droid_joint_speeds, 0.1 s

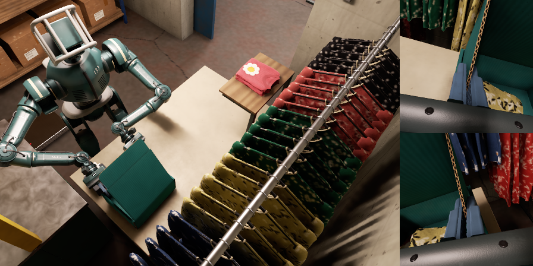R joints 92 53 -121 115 -9 -57 114, 583 -224 199, 96 5 -28, 4 -100 -4, 4. L joints 68 15 -95 104 -5 -100 99, 541 27 191, 94 18 -30, 20 -98 2, 3. Torso joints 424. Base. Camera 1206 -268 1501, -39 37 -84, 66 75 3

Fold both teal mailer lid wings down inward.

[-0.29, -0.02, 0.02, -0.09, -0.57, -0.13, 0.30, 0.96, -0.09, -0.03, -0.22, -0.05, -0.36, -0.05, 0.14, 0.96, 0.000, 0.000, 0.000, 0.00]
